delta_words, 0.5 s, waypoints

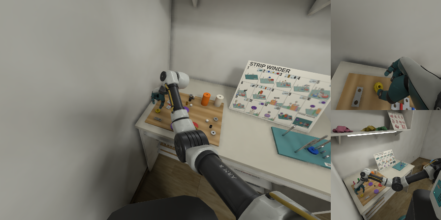R -45 530 550, -14 98 -15, -74 -1 67, 25, tips 15 19 124, 15 75 126, 7 43 74, -10 41 66, -22 39 59. Base. Head -8 43. Camera 598, 0 72 69, 100 -1 0

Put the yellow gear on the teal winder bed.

R right 3 down 46 near 1 tipaway 0 close 1t500501500i500500500m500500500r500500500l500500500 B500500500
